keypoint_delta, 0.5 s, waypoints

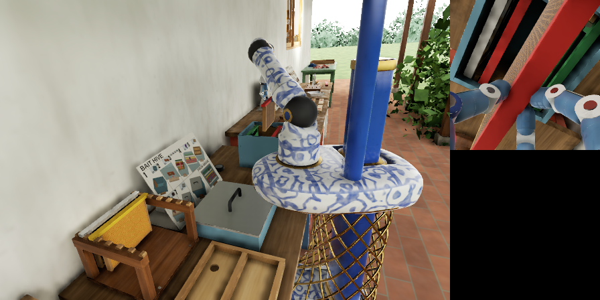R 217 292 1402, 0 100 -1, -92 0 39, 16, tips 0 -23 147, 10 7 144, -11 7 144. Base. Camera 649, -3 38 92, 100 8 0

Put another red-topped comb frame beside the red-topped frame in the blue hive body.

R498633502491500504521501491t500516493i501491498m499491498 B500500500
